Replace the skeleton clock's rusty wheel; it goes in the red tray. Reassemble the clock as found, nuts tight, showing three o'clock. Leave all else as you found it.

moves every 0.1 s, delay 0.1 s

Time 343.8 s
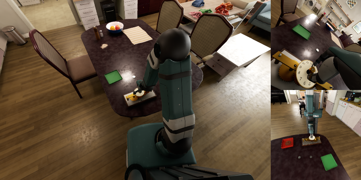C556 R509683373500600500475500597018t515523625i515570626m506543574e527546320

R499482508
R498484518500501500500
R496494532
R495506541500501500500
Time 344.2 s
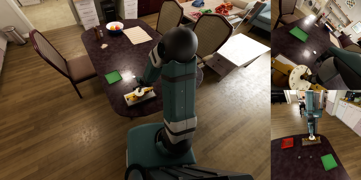C556 R508676378500600500476500597025t515520625i515575626m506543574e528543316

R494515546501501500500
R494519546501501500500
R494521546501501500500
R495523546501502501500
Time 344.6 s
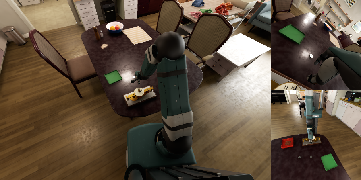C556 R506682398500600500477500597025t515520625i515575626m506543574e526552326

R495524545
R495525543502501500500
R495525541
R495525538
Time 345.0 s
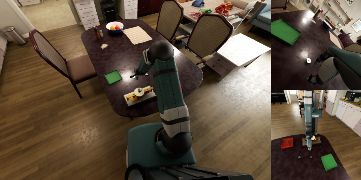C556 R504693417500600501479499598025t515520625i515575626m506543574e525566338

R496524532
R497521526501501501500
R498518519
R499515512
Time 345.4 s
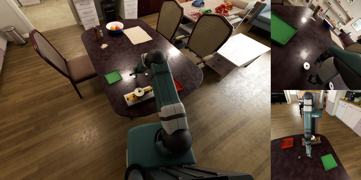C556 R502702430499600501480498598025t515520625i515575626m506543574e524581346

R500509506501500500500
hold
hold
hold
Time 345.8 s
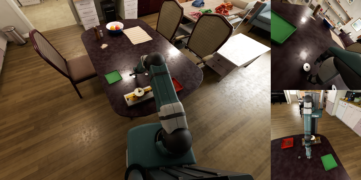C556 R502706432499600502480498598025t515520625i515575626m506543574e523586348

R493505500500499500500
R488511500500498500500
R489512500501498500500
R493510500
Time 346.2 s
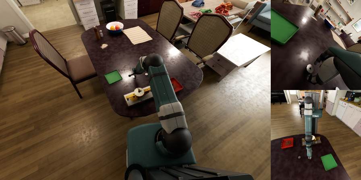C556 R499709432499600502478498598025t515520625i515575626m506543574e522588348

hold
R499501500500500500500
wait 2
Rt500508500i500492500
Rt500514500i500486500
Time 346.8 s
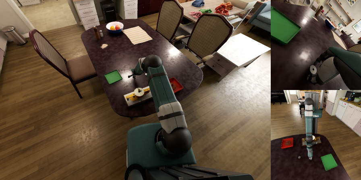C556 R498710432499600503477497597025t515520625i515575626m506543574e521591349

Ri500486500
Rt500506498i500494498m500500499
Rt501508497i502492497m500500497
Rt501512496i502489496
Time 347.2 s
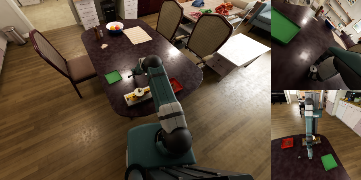C556 R498710432499600503477497597012t515528625i515566627m506543574e521591349

R500500500m500500497
Rm500500497
Rm500500497
R500499500m500500497
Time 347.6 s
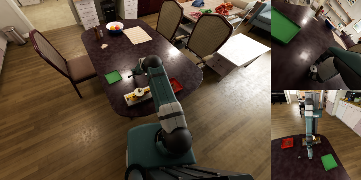C556 R498710432499600503477497597011t515529624i515566626m506544570e521591349

R500497499
R500492496m500500497
R499488492500499500500
R497484484m500500497
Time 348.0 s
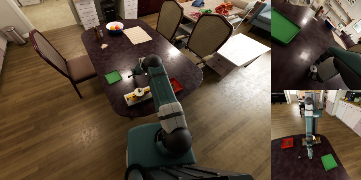C556 R498709432499600503477497597011t515529624i515566626m507544567e521589348

R495482477500498500500
R494481469500497500500
R493480463500497500500m500501498
R492480459499497500500
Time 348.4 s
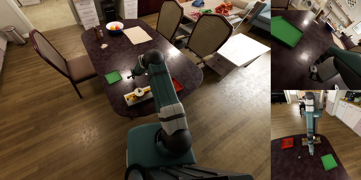C556 R496702422499600503474497597011t515529624i515566626m507544564e520578344

R491481456499496500500
R490482455499495500500
R491483455499495500500
R491484454499495500500
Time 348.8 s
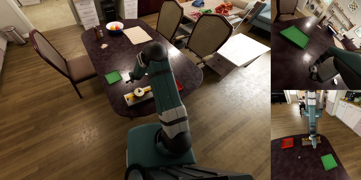C556 R492693404499600503469497595012t515529624i515566626m507545563e518565336

R490485454500495500500
R490486454500494500500
R490487455499494500500
R491490458499494500500
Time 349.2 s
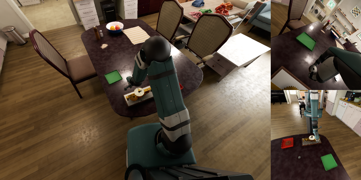C556 R488687384499600504462496592012t515529624i515566626m507545563e516554326

R491493462499494500500
R493496467499495500500
R494499473499496500500
R495503481500497500500
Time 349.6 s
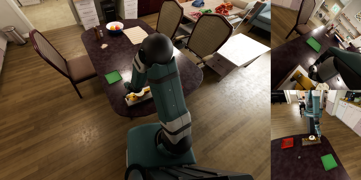C556 R485683368499600503454497589012t515529624i515566626m507545563e515548318

R496505488500498500500
R498504494
R499502498
hold
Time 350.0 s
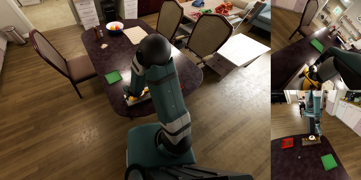C556 R484685362499600503451497587012t515529624i515566626m507545563e513548317

hold
R499502500500499500500
R499504499
R500505499500499500500
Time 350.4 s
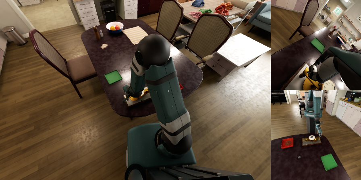C556 R483686362499600503451497587012t515529624i515566626m507545563e513549318

R500505500
R500507500
R500508500500500500500
R500507501
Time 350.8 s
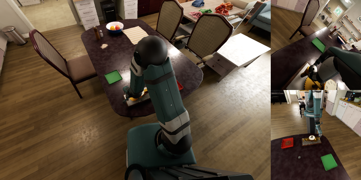C556 R483688362499600503450497587012t515529624i515565625m507545563e511550320

hold
R500500500
Rt500511497
Rt499508498i501493498
Rt500503499i501497499
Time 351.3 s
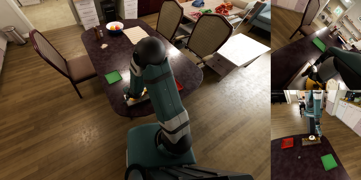C556 R483690362499600503450497587013t515527624i515565625m507545563e511552321

Rt500499500i500501500
Rt500497500i500503500
Rt500495500i500505500
Rt500492500i500509500m500499505
Rt500494500i500507500m500499506
Ri500504500m500501507
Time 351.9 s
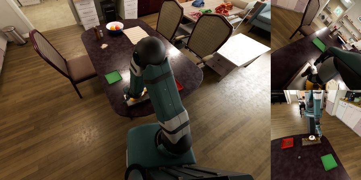C556 R483690362499600503450497587023t515521624i515572625m507544565e511552321

Rt500499500m500500506
Rm500500505
Rm500499504
R501500500498501499500
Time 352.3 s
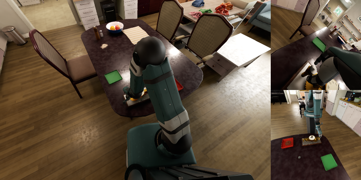C556 R483690362499600503450497587026t515519624i515574625m507544573e511552321

R503499499497501499500
R509499494498502500500
R516500490499503500500
R519500489500503500500
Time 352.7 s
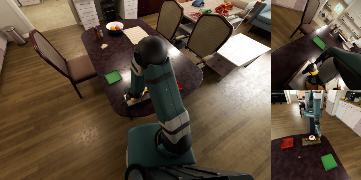C556 R486689360500600500452500588026t515519624i515576625m507543574e512551320

R519500489500503500500i500497500
R515500488i500493500
R508500487i501493500
R500500488500498500500i500498500
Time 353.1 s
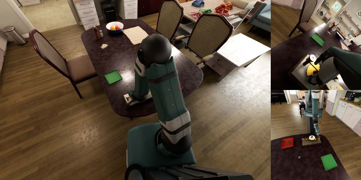C556 R492689355500600500456500590025t515519624i515574626m507543574e514550320

R492500491500496500500i500501500
R486500494500495500500
R481501498500495500500
R479501504500496500500
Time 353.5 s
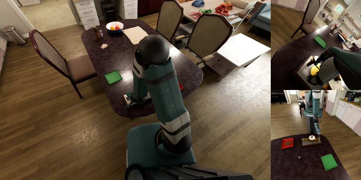C556 R489689352500600501451499587024t515519624i515571625m507543574e512550319

R479500509499497500500i500505501
R484500512i499509501
R491500514i499510501
R500500512500502500500i499508500
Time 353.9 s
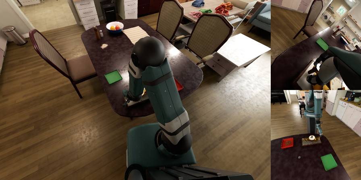C556 R482690355500600500448500585025t515519624i515573626m507543574e510550318

R508500510500503500500i500501500
R515500506501504500500i500498500
R519500502501505500500i500497500
R521500497500505500500i500496500
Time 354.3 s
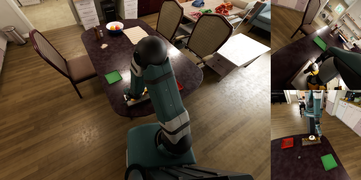C556 R486690359500600500452500587028t515519624i515579626m507543574e511551320

R520500492i500494499
R516500488500502500500i501492499
R509500487i501493499
R500500488500498500500i500499500
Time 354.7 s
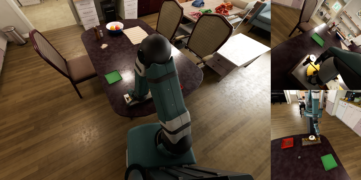C556 R492690355500600500456499590025t515519624i515574625m507543574e514550320

R492500490500496499500i500501500
R486500494499495500500
R481500498500495500500i500501500
R479500504500496500500i500503501
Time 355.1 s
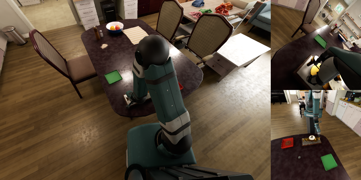C556 R489690352500600500451500587024t515519624i515571624m507543574e512550319

R480501508500497500500
R484501512i499509502
R491500514i499510501
R500500513500502500500i499508501
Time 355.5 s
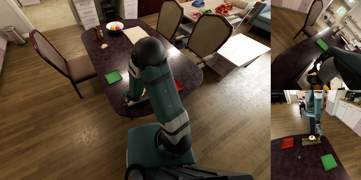C556 R482690355500600500447500585025t515519624i515574626m507543574e509551318

R508500510500503500500i500501500
R515500505500504500500i500498500
R519500502500505500500i500497499
R521500497500505500500i500496499
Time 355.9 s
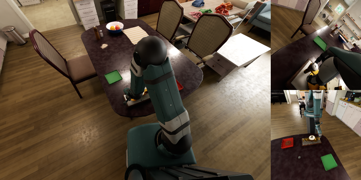C556 R486690359500600500451500587028t515519624i515579626m507543574e511551320

R520500492500504500500i500493499
R515500488i500492499
R509500487i501492499
R500500488500498500500i500499500
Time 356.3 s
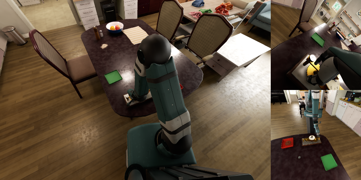C556 R492690355500600500455500590025t515519624i515573625m507543574e514550320

R492500491500496500500i500501501
R486500494500495500500i500502501
R482500498500495500500
R479500503500496500500i500503500
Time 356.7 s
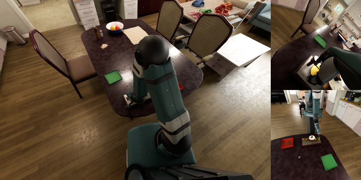C556 R489690352500600500451500587024t515519624i515571625m507543574e512550319

R479500508500497500500i500506500
R484500512500498500500i500509501
R491500514500500500500i499510501
R500500513500502500500i499508501
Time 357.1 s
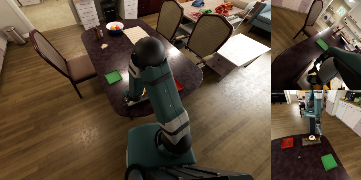C556 R482690355500600500447500585025t515519624i516574625m507543574e510551318

R508500510500503500500i499501500
R515500506500504500500i500498500
R519500502500505500500i500497500
R521500496500505500500i500496500
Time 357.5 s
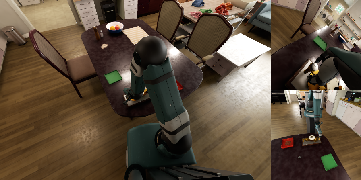C556 R486690359500600500451500587028t515519624i515579626m507543574e511551320

R520500491500504500500i500494499
R515501488i501492499
R508500488i501492499
R500500489500498500500i500499500
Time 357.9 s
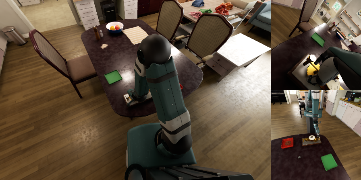C556 R492690355500600500455500590025t515519624i515574625m507543574e514550321

R493500490500496500500
R486500494500495500500i500502501
R481500498500495500500
R479500503500496500500
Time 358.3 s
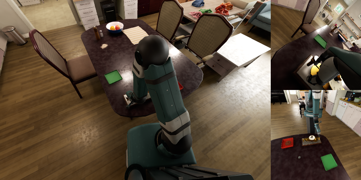C556 R489690352500600500451500587023t515519624i515570625m507543574e512550319

R480500508500497500500i500506500
R484500512i499509501
R491500514i499510501
R500500513500502500500i499508500
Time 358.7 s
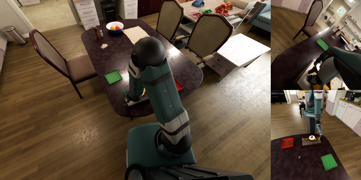C556 R482690355500600500447500585025t515519624i515574626m507543574e509551318

R506500510500503500500i500501500
R506500505i500498500
R503500502500501500500i500497500
hold
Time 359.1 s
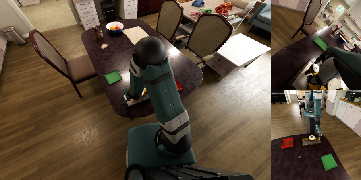C556 R483690359500600500450500586026t515519624i515576626m507543574e510551320

Ri500498500
R502500500
R509500500500502500500i500498500
R517500500500504500500
R521500497500504500500i500496499
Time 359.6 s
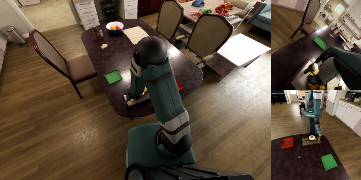C556 R486690359500600500452500588027t515519624i515578626m507543574e511551320

R521500492500504500500i500493499
R516500488i501492499
R508500487i501493499
R500500488500498500500i501500500
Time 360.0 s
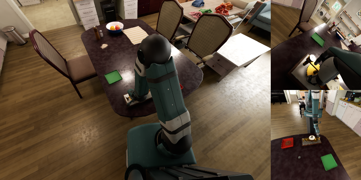C556 R493690355500600500456500590025t515519624i515573625m507543574e514550321

R493500490500496500500i500502501
R486500494500495500500
R481500499500495500500
R479500504499496500500i500503500
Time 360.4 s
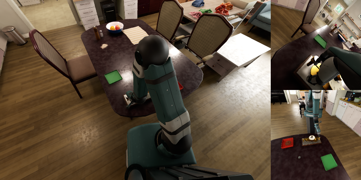C556 R489690352500600501451499587024t515519624i515571625m507543574e512550319

R479501508500497500500
R484500512i499509501
R491500514500500500500i498511501
R500500512500502500500i498508501
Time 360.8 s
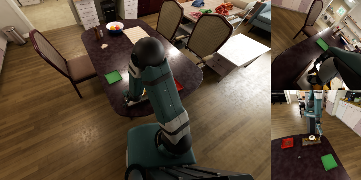C556 R482690356500600500447500585025t515519624i515573625m507543574e509551318

R508500510500503500500i500501500
R515500506500504500500i500497500
R519500502500505500500i501497500
R521500497500505500500i500496500
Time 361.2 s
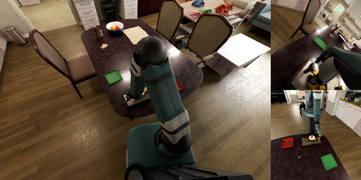C556 R486690359500600500452500587028t515519624i515579626m507543574e511551320

R520500492500504500500i500494499
R516500488i501492499
R509500487i501494499
R500500488500498500500i500499500
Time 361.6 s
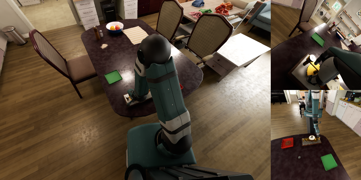C556 R493690355500600500456500590025t515519624i515573625m507543574e514550321

R492500491500496500500i500501500
R485500494500495500500i500502500
R481500498500495500500
R479500503500496500500
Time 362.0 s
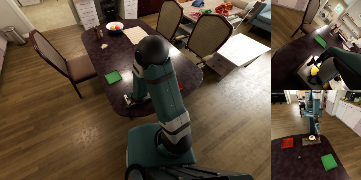C556 R489690352500600500451500587023t515519624i515570624m507543574e512550319

R480501508500497500500i500506501
R484500512500498500500i499509502
R491500514500500500500i499510502
R500500513500502500500i499508501
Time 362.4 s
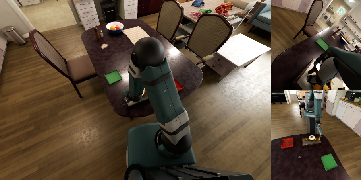C556 R482690355500600500447500585025t515519624i515574626m507543574e509551319

R508500510500503500500i500500499
R515500506500504500500i500497499
R519500502500505500500
R521500497500505500500i500496500
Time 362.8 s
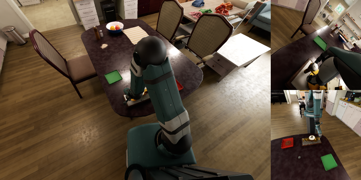C556 R486690359500600500452500587028t515519624i515579625m507543574e511551320

R520500492500504500500i500494500
R516500488i500492500
R508500487
R500500488500498500500i500499500
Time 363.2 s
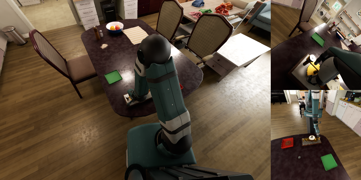C556 R493690355500600500456500590025t515519624i515573625m507543574e514550321

R493500491500496500500i500501500
R486500494500495500500
R481500498500495500500i500501500
R479500503500496500500
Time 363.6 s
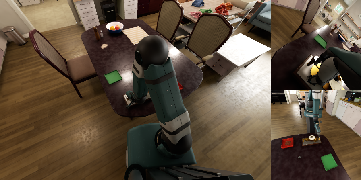C556 R489690352500600500451500587024t515519624i515571625m507543574e512550319

R479501508500497500500i500506501
R483501512i500510501
R491499515i499512501
R501500512500502500500i499507500
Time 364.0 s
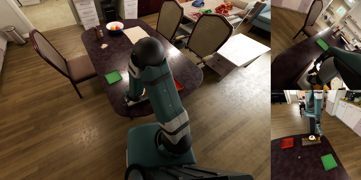C556 R482690355500600500447500585025t515519624i515574625m507543574e509551319

R508500510500503500500i500501500
R514500506500504500500i500497500
R518500502500505500500
R521500497500505500500i500496500
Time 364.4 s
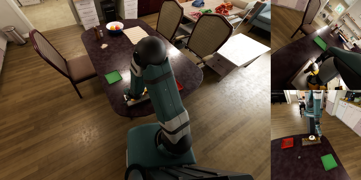C556 R486690359500600500452500587028t515519624i515579626m507543574e511551320

R521500491500504500500i500493500
R515500488
R508500487i501494499
R500500489500498499500i500499500
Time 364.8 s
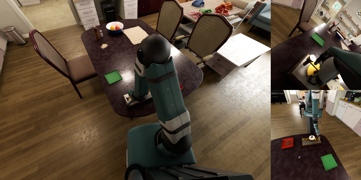C556 R492690355500600500456500590025t515519624i515574626m507543574e514550321

R493500491500496500500i500501500
R486500494500495500500i500502500
R481500498500495500500
R479500503500496500500i500503500
